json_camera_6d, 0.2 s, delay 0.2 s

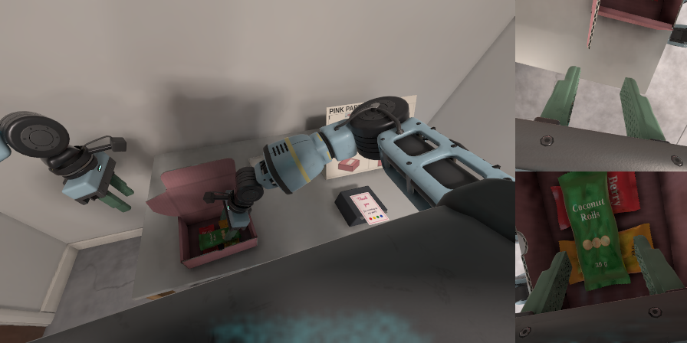R -102 179 599, -38 70 60, -31 -71 63, 62. L -333 70 467, 21 64 74, 31 67 -67, 41. Base. Head -17 49. Camera 1416, 0 -66 -75
{"right": {"position": [-0.102, 0.179, 0.599], "rotation": [-0.869, -0.051, -0.492, -0.313, -0.713, 0.628], "gripper": 0.062}, "left": {"position": [-0.333, 0.070, 0.467], "rotation": [0.927, -0.370, 0.061, 0.312, 0.673, -0.671], "gripper": 0.041}, "base": [0.000, 0.000, 0.000], "head": [-0.300, 0.851]}

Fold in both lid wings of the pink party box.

{"right": {"position": [-0.017, 0.116, 0.574], "rotation": [-0.846, -0.102, -0.523, -0.313, -0.700, 0.642], "gripper": 0.057}, "left": {"position": [-0.312, 0.064, 0.491], "rotation": [0.927, -0.370, 0.059, 0.318, 0.695, -0.645], "gripper": 0.041}, "base": [0.000, 0.000, 0.000], "head": [-0.298, 0.850]}
